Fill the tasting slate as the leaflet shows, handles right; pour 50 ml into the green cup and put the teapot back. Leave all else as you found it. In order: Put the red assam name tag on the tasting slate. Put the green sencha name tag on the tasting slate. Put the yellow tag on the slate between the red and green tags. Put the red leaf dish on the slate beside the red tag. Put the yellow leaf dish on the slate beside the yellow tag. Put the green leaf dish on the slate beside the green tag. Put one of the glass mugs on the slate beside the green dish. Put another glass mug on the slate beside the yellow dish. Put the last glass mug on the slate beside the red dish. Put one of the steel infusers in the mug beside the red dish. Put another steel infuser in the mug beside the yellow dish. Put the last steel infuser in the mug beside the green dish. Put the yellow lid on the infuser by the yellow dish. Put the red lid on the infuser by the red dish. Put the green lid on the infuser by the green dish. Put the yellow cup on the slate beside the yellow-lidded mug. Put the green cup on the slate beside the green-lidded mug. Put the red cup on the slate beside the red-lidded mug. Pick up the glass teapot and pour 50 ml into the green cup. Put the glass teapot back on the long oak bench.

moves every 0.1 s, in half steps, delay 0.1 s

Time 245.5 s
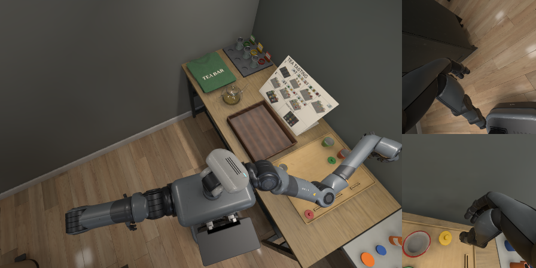C565 R713748330500600500600500510031t517523624i526571625m506571625r487540567e615719278 L381829250553585500563460566096t517513622i529394623m506393625r482393621e371693248

R502534497
R501518498
hold
hold
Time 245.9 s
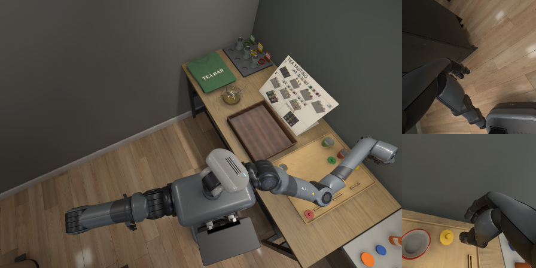C565 R713752330499600500600501509032t517523624i526571625m506571625r487540567e614721278 L381829250553585500563460566096t517513622i529394623m506393625r482393621e371693248

hold
hold
R496516499
R493534500
R492550501
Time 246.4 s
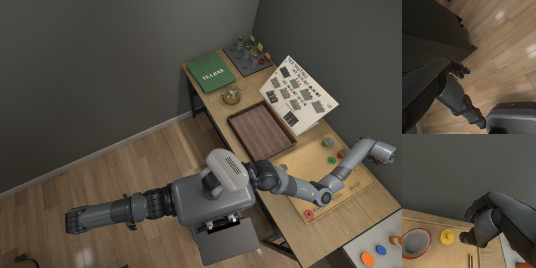C565 R713756329499600500600501509032t517523624i526571625m506571625r487540567e613723278 L381829250553585500563460566096t517513622i529394623m506393625r482393621e371693248

R493556503501500498500
R494556501
R497552500
R501552498e495510504
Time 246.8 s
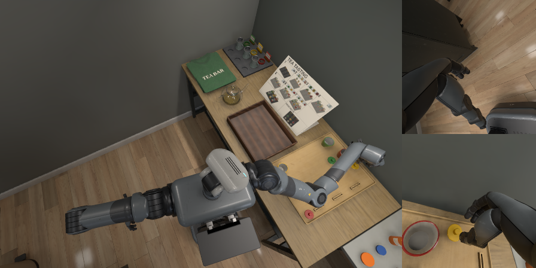C565 R712768330500600500600500509032t517523624i526571625m506571625r487540567e611727278 L381829250553585500563460566096t517513622i529394623m506393625r482393621e371693248

R500552500
R500544500
R500534500
R500518497
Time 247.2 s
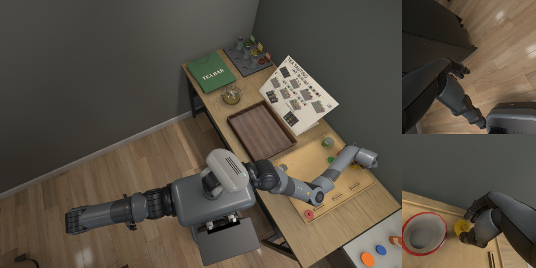C565 R712777330500600500600500509032t517523624i526571625m506571625r487540567e610729279 L381829250553585500563460566096t517513622i529394623m506393625r482393621e371693248

hold
hold
hold
hold
hold
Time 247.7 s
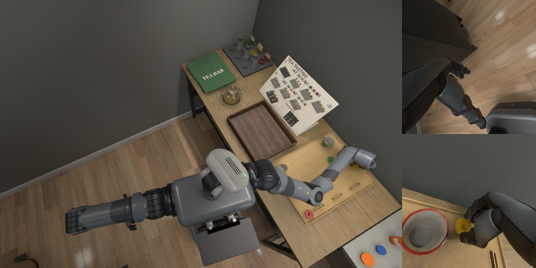C565 R712778330500600500600500509032t517523624i526571625m506571625r487540567e610730279 L381829250553585500563460566096t517513622i529394623m506393625r482393621e371693248

Rt500505500i500495500m500495500
hold
Rt500505500i500495500m500495500
Rt500504500i500495500m500495500
Rt500504500i500495500m500495500
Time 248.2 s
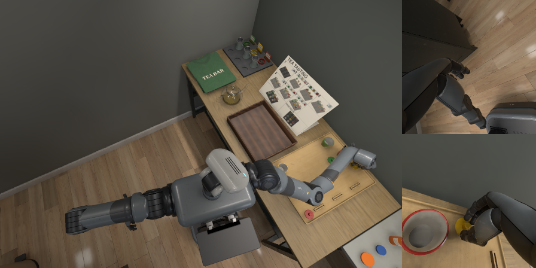C565 R712778330500600500600500509020t517528624i525565625m506565625r487540567e610730279 L381829250553585500563460566096t517513622i529394623m506393625r482393621e371693248

Rt500504500i499495500m500495500
Rt500504500i499495500m500495500
Rt500504500i499494500m500495500
Rt500502500i500499500m500495500
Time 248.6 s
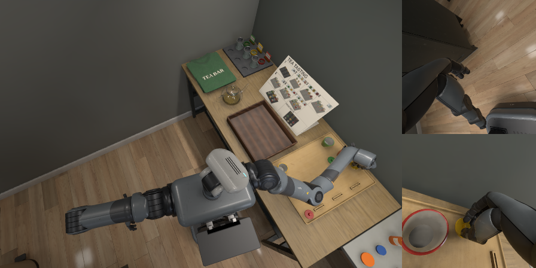C565 R712778330500600500600500509010t517532624i525559625m506558625r487540567e610730279 L381829250553585500563460566096t517513622i529394623m506393625r482393621e371693248

Rt500499500m500494500
Rt500505499i500495499m500498499r500500499
Rt501512497i499492498m500497498r500500497
Rt501514496m500497497
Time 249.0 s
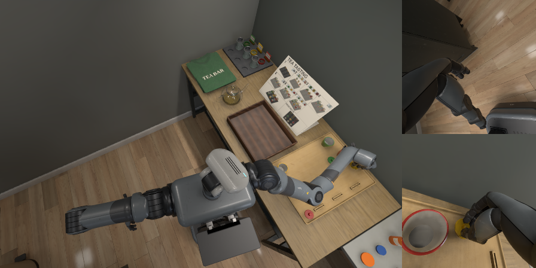C565 R712778330500600500600500509008t517532624i524558625m506556625r487540566e610730279 L381829250553585500563460566096t517513622i529394623m506393625r482393621e371693248

Rt502514496i499493497m500495497r500500497
Rr500500497
Ri499492497r500500497
Rr500500497
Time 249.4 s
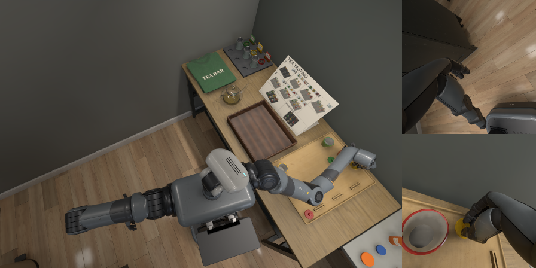C565 R712778330500600500600500509007t516533624i524558625m506556624r487540562e610730279 L381829250553585500563460566096t517513622i529394623m506393625r482393621e371693248

hold
Rt502514496m500494498r500501497
R499492502
R499476502t502515495i499491497m500494497r500501498
R495454504r500501498
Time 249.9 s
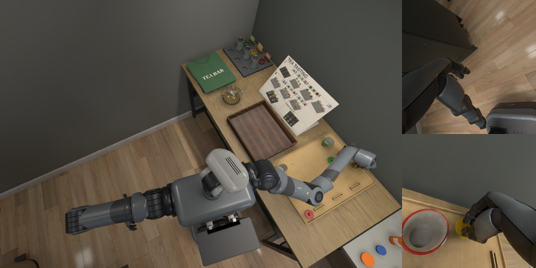C565 R712777330500600500600500508007t516533624i524558625m506556625r487541558e610729279 L381829250553585500563460566096t517513622i529394623m506393625r482393621e371693248

R484436506500498500500
R464430514500496500500
R437436524499494502500i499490497m500493497r500501500
R419442532499494502500t502516495
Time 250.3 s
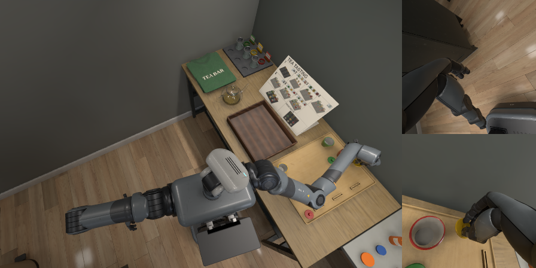C565 R706763332501600501599499511007t516534623i524558625m506556625r487542556e609729273 L381829250553585500563460566096t517513622i529394623m506393625r482393621e371693248

R413450534502492501500e484508467
R412454536502492501500i499489496
R410454535500492503500
R409454536500492503500
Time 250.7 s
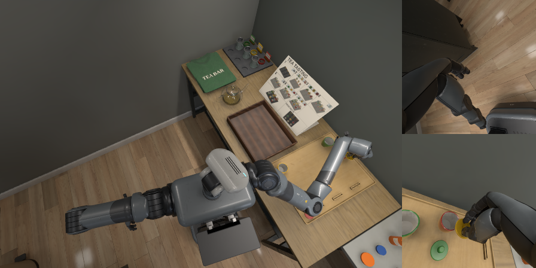C565 R687752339501600501599499516006t516534624i524558625m506556625r486543557e605731267 L381829250553585500563460566096t517513622i529394623m506393625r482393621e371693248

R408454538500492503500
R408454538499492502500
R409454536499492502500e502498504
R414458535500492503500e505496506
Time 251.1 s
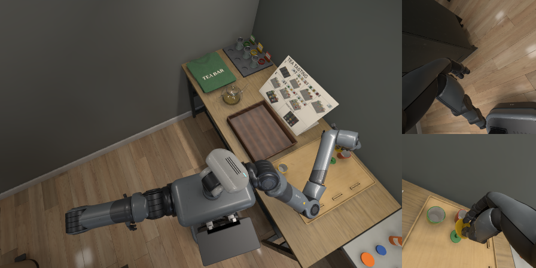C565 R668742346501600501598499522006t516534624i524557625m506556625r486543557e604732266 L381829250553585500563460566096t517513622i529394623m506393625r482393621e371693248

R424462532500492503500
R438470525
R456478518500496503500
R475488512
